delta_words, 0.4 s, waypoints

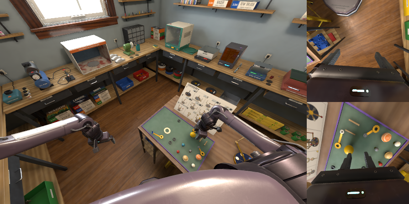R 325 728 319, 0 100 -1, -24 -1 -97, 39. L -331 714 249, 0 100 0, -97 0 -26, 110. Base. Camera 854, 0 75 66, 100 0 0

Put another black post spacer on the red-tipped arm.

R left 150 down 49 away 11 ccw 17 L left 1 B500500500
